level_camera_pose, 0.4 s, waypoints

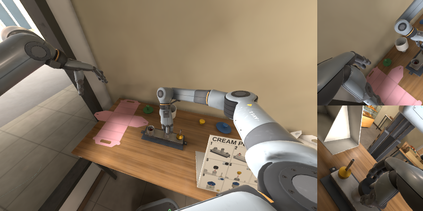R 60 557 378, 2 100 0, 5 0 -100, 44, tips 16 14 123, 26 73 125, 6 75 124, -14 43 56. L -300 269 414, 0 100 0, -52 0 -86, 96, tips 17 13 122, 29 -106 123, 6 -107 125, -18 -107 121. Base. Camera 1503, 0 69 73, 100 0 0
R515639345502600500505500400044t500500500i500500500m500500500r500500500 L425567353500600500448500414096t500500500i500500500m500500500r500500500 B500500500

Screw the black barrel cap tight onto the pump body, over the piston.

R514640344501600500426501433029t500521496i499494499m500491498 L425567353500600500448501414096
